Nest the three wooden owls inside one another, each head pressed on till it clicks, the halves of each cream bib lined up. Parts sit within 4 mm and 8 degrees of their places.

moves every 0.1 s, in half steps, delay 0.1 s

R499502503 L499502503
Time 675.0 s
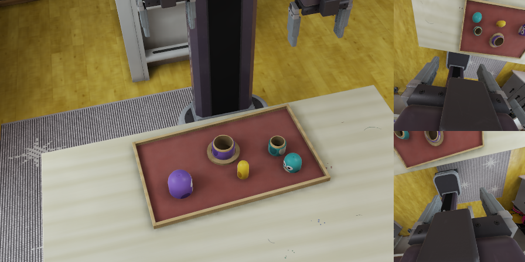C549 R475667473500600501403500478094e474546497 L554664455500600500403500477094e559558503

B503501506
B510504521
B517508539
B522510549
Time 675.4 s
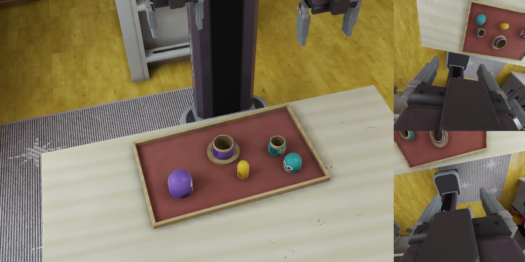C549 R482667470500600501403500474094e477546495 L561664455500600500404500474094e562558503

B522511547
L487494509 B516508534
B506504516
hold
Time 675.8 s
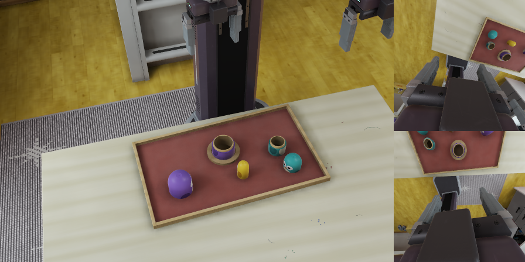C549 R501668458499600501407500463094e491545484 L581664452499600501407500462094e575556503

hold
hold
hold
hold
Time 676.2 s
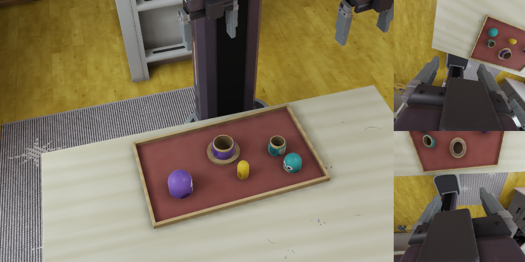C549 R499667460500600501407500463094e492545484 L579663455500600500407500462094e575556504

hold
hold
hold
hold
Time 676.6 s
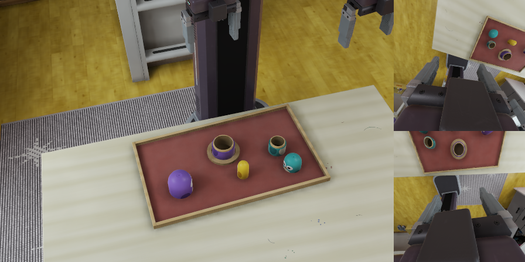C549 R499667460500600501407500463094e492545484 L580664454500600500407500462094e575556504

R498510494500510500460 L498502501
R503520486500522500460
R509538473499544498469
R514554455499566498500
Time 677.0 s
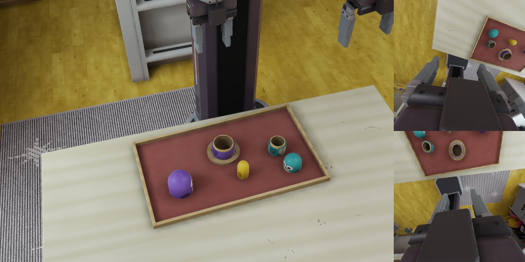C549 R500670458499600501403500474043e492547482 L580664454500600500407500462094e575556504

R520570439499584498500
R524580427499594498500
R527586420499596498500
R528586419497596499500
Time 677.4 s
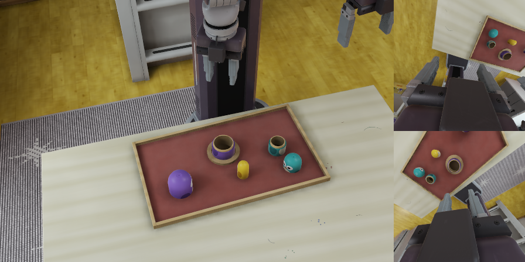C549 R505685444500600501407499535043e496560469 L580664454500600500407500462094e575556504

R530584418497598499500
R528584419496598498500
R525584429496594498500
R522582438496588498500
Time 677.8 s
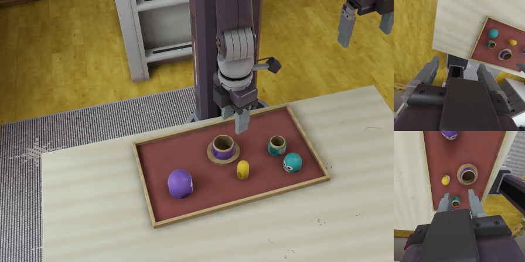C549 R512703426500600501453499588043e501580457 L580664454500600500407500462094e575556504

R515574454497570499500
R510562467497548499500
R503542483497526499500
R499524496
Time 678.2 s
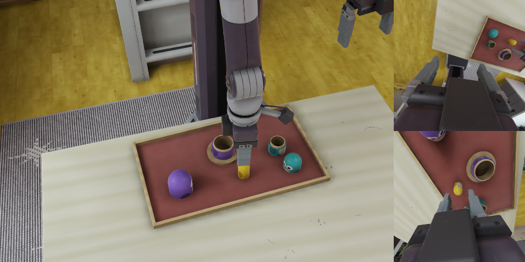C549 R515718418499600501496499600043e503598451 L580664454500600500407500462094e575556504

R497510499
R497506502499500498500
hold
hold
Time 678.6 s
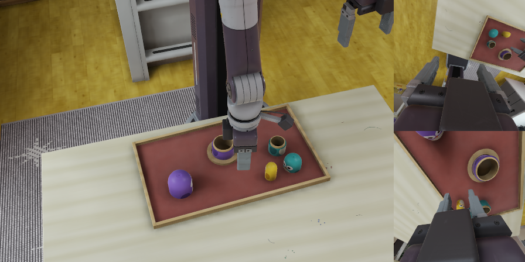C549 R515720417500600500499500600043e504602451 L580664454500600500407500462094e575556504

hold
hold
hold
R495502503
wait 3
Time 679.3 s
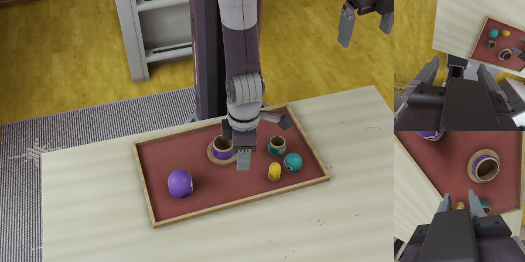C549 R515720417500600500498500600043e503602451 L580664454500600500407500462094e575556504

R506500501
R519500500
R542500499
R562502495
R567504497
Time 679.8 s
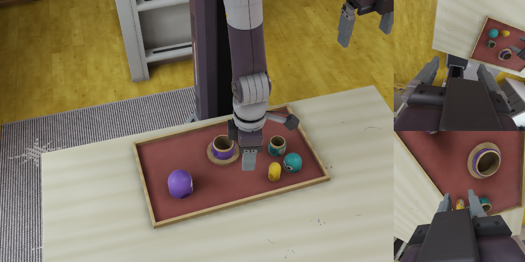C549 R520720417500600500498500600043e507602452 L580664454500600500407500462094e575556504

R561508498
R542520499
R519532500
R504532502
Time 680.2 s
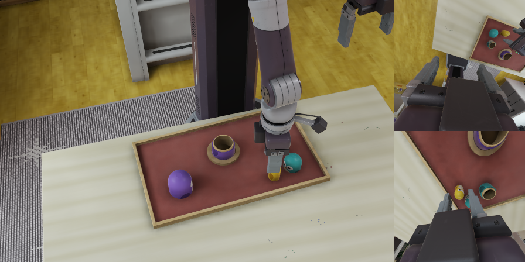C549 R533722416499600500498500600043e514608454 L580664454500600500407500462094e575556504

R497522502
R497514502
R497508502
hold
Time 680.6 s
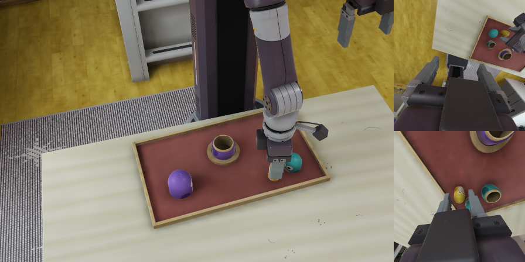C549 R534727415500600500498500600043e515613454 L580664454500600500407500462094e575556504

hold
R497500502500500500470
hold
hold
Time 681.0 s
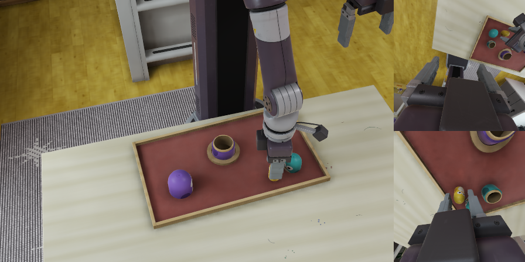C549 R534728415500600500498500600026e515613454 L580664454500600500407500462094e575556504

hold
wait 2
R496488505499498498500
R496472505499490498500
R499454506500468500500
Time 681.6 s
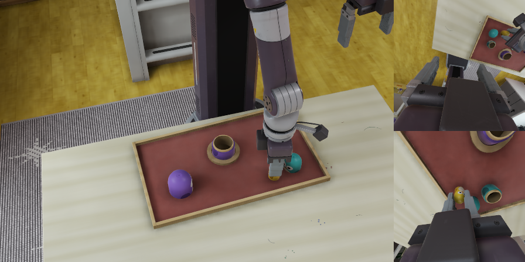C549 R534727416500600500498500600025e515612454 L580664454500600500407500462094e575556504

R498446508501444502500
R500460514501422502500
R500482519501406502500
R501496523502400499500
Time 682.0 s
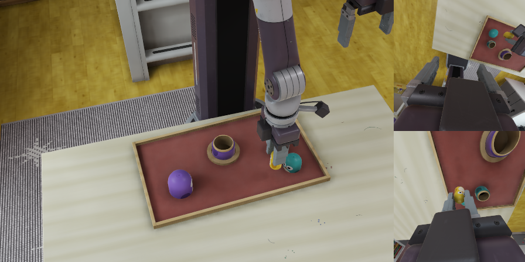C549 R534717417500600499461500592025e515602455 L580664454500600500407500462094e575556504

R500500526502398499500
R502502532500396500500
R503500537500396500500
R503502541501398502500
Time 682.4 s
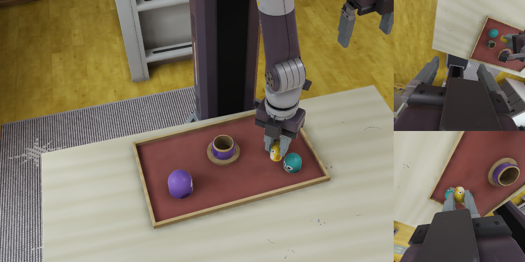C549 R535716422500600500409500540025e517599456 L580664454500600500407500462094e575556504

R504500538501398502500
R503502537500396500500
R502502532500396500500
R503502529500398500500
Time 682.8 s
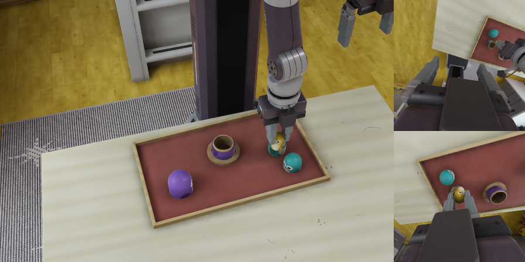C549 R537716430500600500406500466025e519596458 L580664454500600500407500462094e575556504

R502500525500398500500
R500500519500404500500
R499500513501416502500
R498502508500440500500
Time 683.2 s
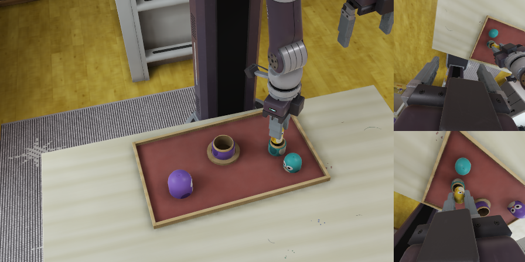C549 R538716435500600500454500411025e521594460 L580664454500600500407500462094e575556504

R497502507500464500500
R496502505500484500500
R497504502500494500500
hold
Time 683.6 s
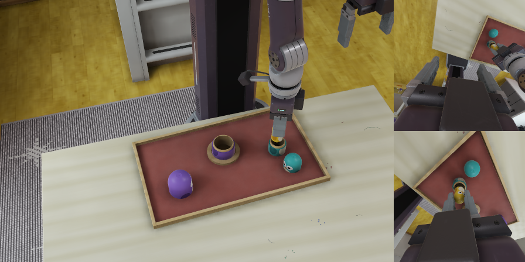C549 R538716436500600500483500401025e521594460 L580664454500600500407500462094e575556504

hold
hold
R498504501
R502506499
R502510499
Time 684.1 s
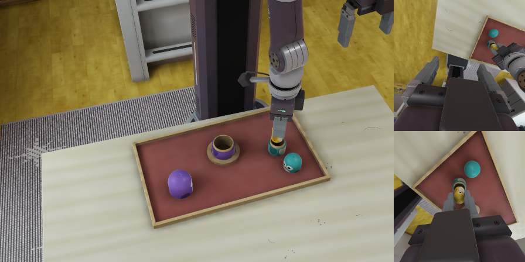C549 R538717436500600500484500401025e521595460 L580664454500600500407500462094e575556504

R498516501
R497528502
R497538502
R498536501
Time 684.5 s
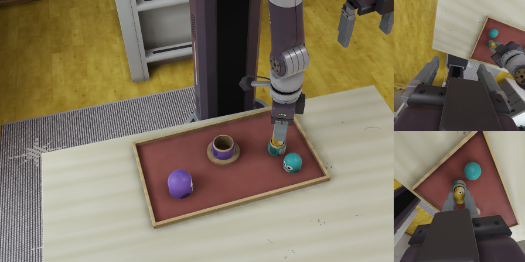C549 R538720436499600500484500401025e522599460 L580664454500600500407500462094e575556504

R497528502
R497516502
R497508502499500498513
hold
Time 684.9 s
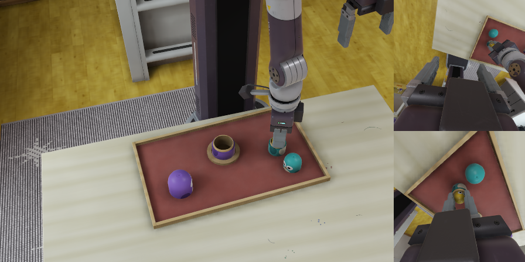C549 R538726435500600500484500401025e522604459 L580664454500600500407500462094e575556504

hold
hold
hold
hold
R497492502
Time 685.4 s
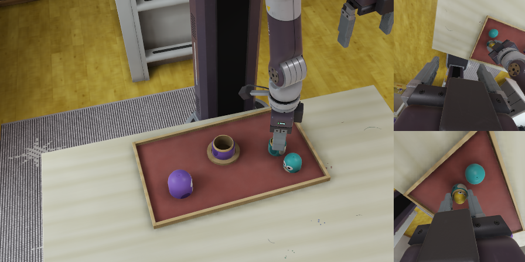C549 R538727435500600500484500401038e522604459 L580664454500600500407500462094e575556504

R497480502500502500521
R499470498500510500500e513478498 Le514510493
R504466492502522499500
R513476480502540499500
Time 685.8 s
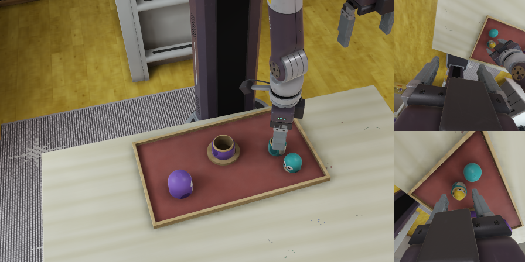C549 R539722435500600500479499402059e522600459 L580664454500600500407500462094e575556504

R520490465500554500500
R522498457500558500500
R524500456499554498500
R518500469499538498500
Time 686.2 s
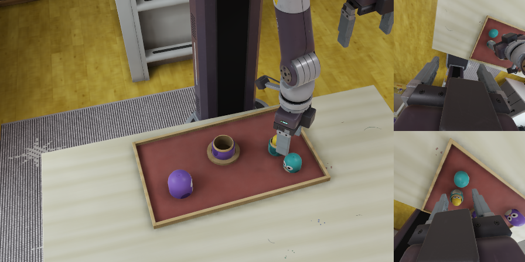C549 R544719427499600500444500417059e523601458 L580664454500600500407500462094e575556504

R509502485499522498500
R501502494500510500500
R497502499
hold
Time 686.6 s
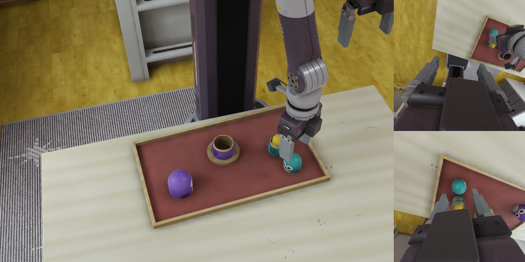C549 R546720423499600500432500427059e523604458 L580664454500600500407500462094e575556504

R497502502
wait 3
R498508504
R498518504
R497532502
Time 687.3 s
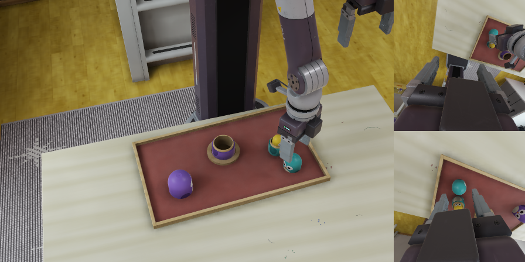C549 R546721423499600500432500427059e524605458 L580664454500600500407500462094e575556504

R497542502
R497542502
R497534502499500498500
R497520502
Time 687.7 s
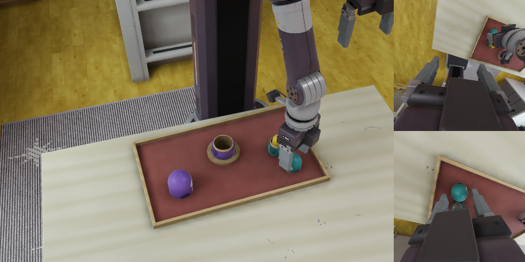C549 R546729423499600500432500427059e524613458 L580664454500600500407500462094e575556504

R497508502
hold
hold
R495502503500500500478
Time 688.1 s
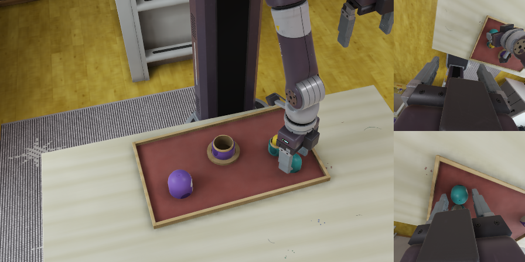C549 R546731423500600500432500427059e524615458 L580664454500600500407500462094e575556504

hold
R498500504
hold
hold
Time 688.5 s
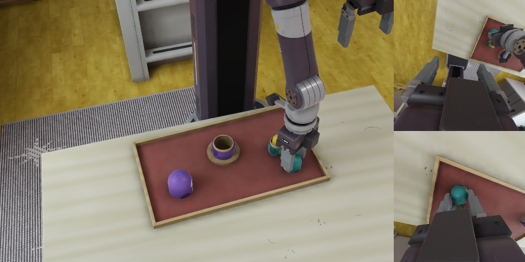C549 R546731423500600500432500427041e524615458 L580664454500600500407500462094e575556504

hold
R495488503500498500500
R495472503500494500500
R494448506500476500500
R490432511502456499500
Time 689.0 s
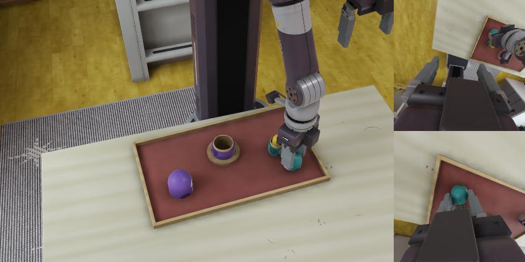C549 R546728423499600500433499426041e524612458 L580664454500600500407500462094e575556504

R488440518502430499500
R482458524501412502500
R478480529501402502500
R478494531501400502500
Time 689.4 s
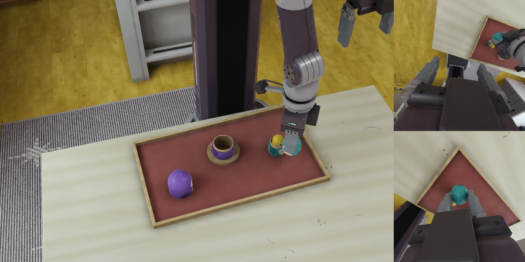C549 R544716426500600500475500403041e523598459 L580664454500600500407500462094e575556504

R477502534500400500500
R478502531500400500500
R482502526500406500500
R484500520500418500500
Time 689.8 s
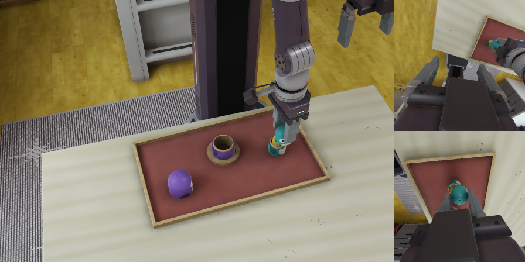C549 R540715433500600500546500411041e522594460 L580664454500600500407500462094e575556504

R490502514500442500500
R493502507500466500500
R495502503500484500500
R497502502
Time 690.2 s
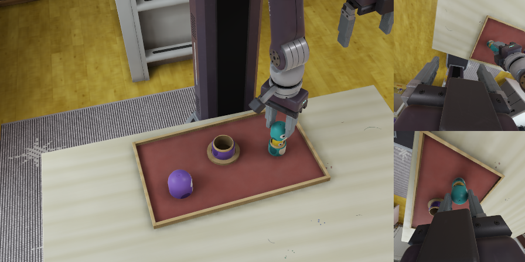C549 R538715436500600500580500441041e522593460 L580664454500600500407500462094e575556504

hold
R497502502
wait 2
R497508502
R497514502
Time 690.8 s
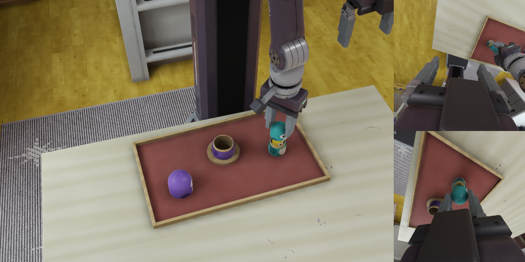C549 R538715436500600500582500442041e522593460 L580664454500600500407500462094e575556504

R497522502
R497526502
R497524502
R497518502500498500490
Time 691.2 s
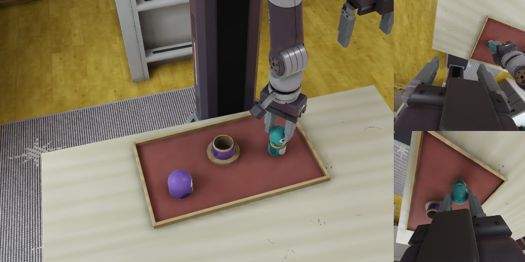C549 R538720436500600500582500442041e522597459 L580664454500600500407500462094e575556504

R497512502
R497512502
R497512502
R497514502
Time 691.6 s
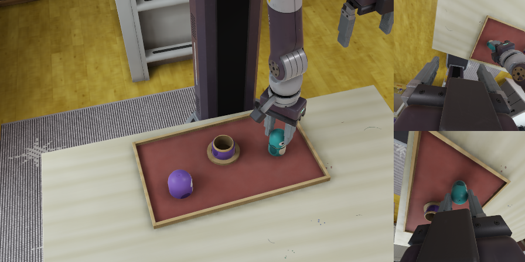C549 R538722436499600500582500443040e522600459 L580664454500600500407500462094e575556504

R497518502
R497520502
R497520502
R497522502
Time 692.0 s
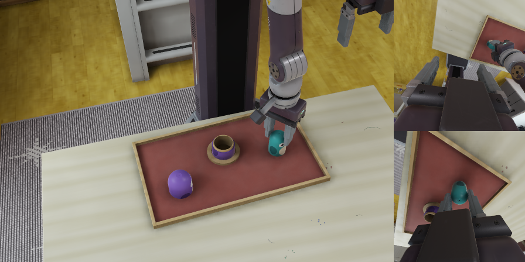C549 R538723436499600500582500443040e522601459 L580664455500600500407500462094e575556504

R497524502
R497522502
R497514502
R497504502501502497506
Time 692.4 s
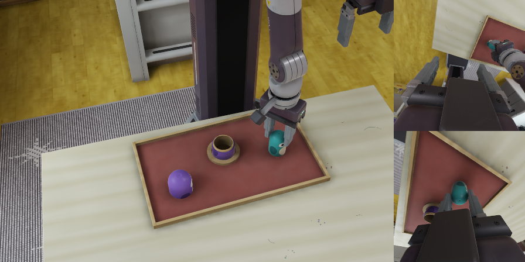C549 R538724436499600500582500443041e522602459 L580664455500600500407500462094e575557503

R495496503
R497490502500500500500
R498488504
R498492504
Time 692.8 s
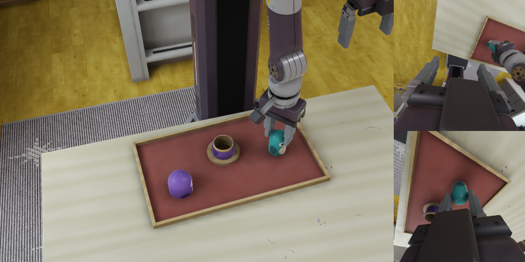C549 R538722435500600500582500443041e522600459 L580664454500600500407500462094e575556504

hold
hold
hold
hold
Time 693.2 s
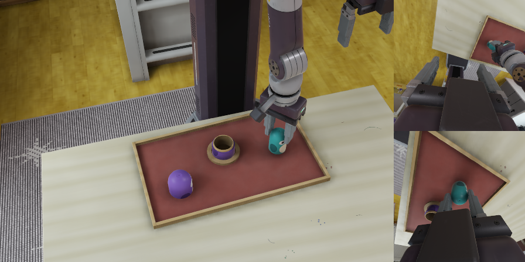C549 R538722436500600500582500443041e522599459 L580664454500600500407500462094e575556504

R497500502
R497498502
R495486503499508498500
R492472503500520500500
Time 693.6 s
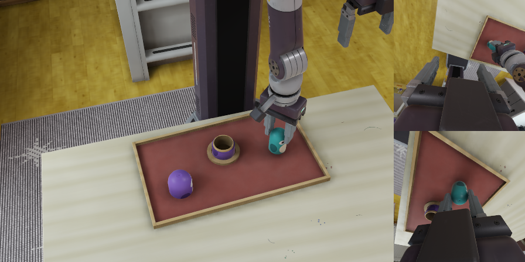C549 R538721436500600500582500442041e522599459 L580664454500600500407500462094e575556504

R488458500502546499500
R481454500502574499500
R474468500502592499500
R468488502500602500500
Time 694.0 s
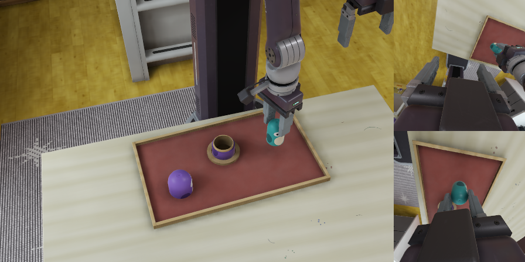C549 R535712436500600500551500414041e520591460 L580664454500600500407500462094e575556504

R459500503500606500500
R452502500499606498500
R448502501501606497500
R443502501502608499500
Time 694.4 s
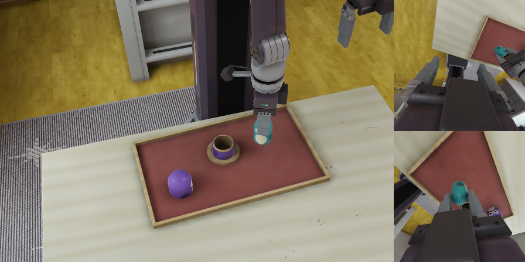C549 R527712436500600499476499403041e515589459 L580664454500600500407500462094e575556504

R443502501502608499500
R443502501500606500500
R446502502500606500500
R448502501500606500500e481500486 Le514510493
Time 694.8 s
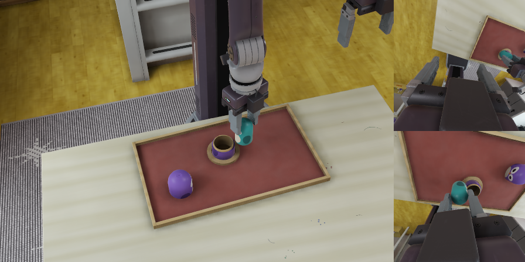C549 R516712436500600500414500449041e507588457 L580664454500600500407500462094e575556504

R455502501501606497500
R462502501501606497500
R469502501499600498500
R477502501500590500500
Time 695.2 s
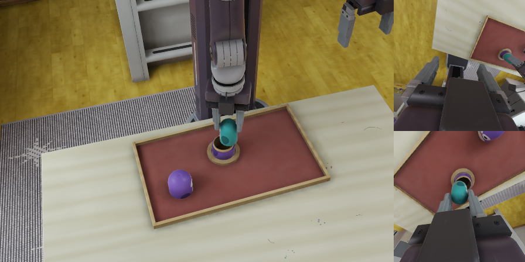C549 R507712435500600500403500525041e500587454 L580664454500600500407500462094e575556504

R485500503500564500500
R491500501500538500500
R494502502499518498500
R497504502
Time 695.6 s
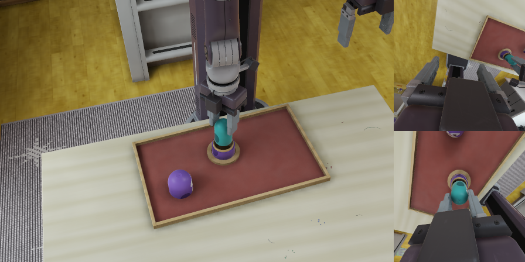C549 R505712435499600500422500562041e498587454 L580664454500600500407500462094e575556504

hold
hold
hold
R497510499
R497520499
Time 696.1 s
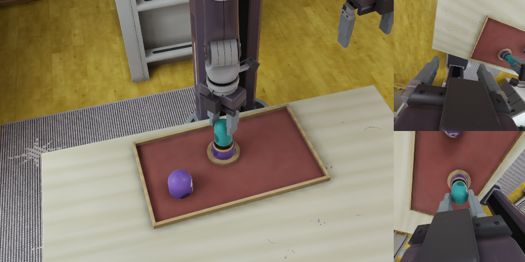C549 R505712435500600499422500563041e498587454 L580664454500600500407500462094e575556504

R497532502
R497540502
R497540499
R498532501
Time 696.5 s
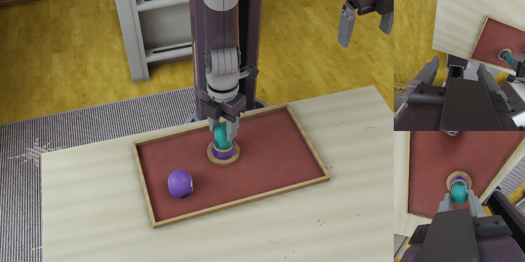C549 R505718435500600500422500563041e498593452 L580664454500600500407500462094e575556504

R497520502
R497510502502500499513
hold
hold
